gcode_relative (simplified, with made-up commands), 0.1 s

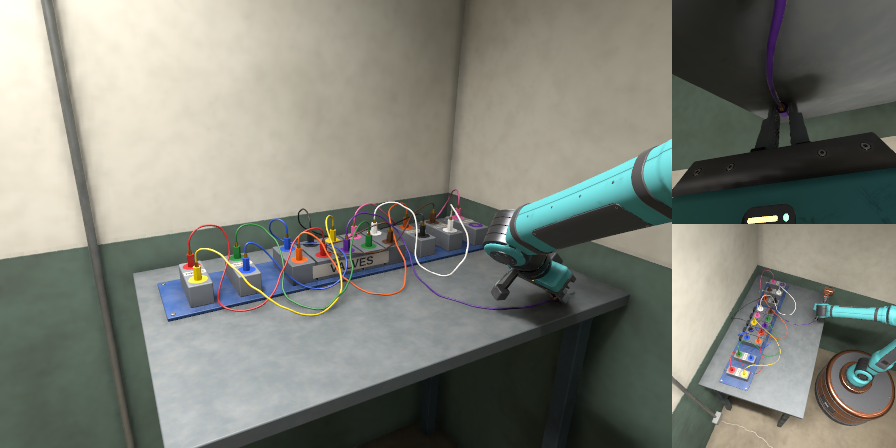R 494 -299 16, -4 -73 -69, 100 -5 0, 14. Base. Camera 8 513 452, 82 -47 -32, -50 -87 0

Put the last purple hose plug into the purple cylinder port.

G91 G1 X1.5 Y2.9 Z11.7 A1.9 B-0.3 C-2.1 S0.0
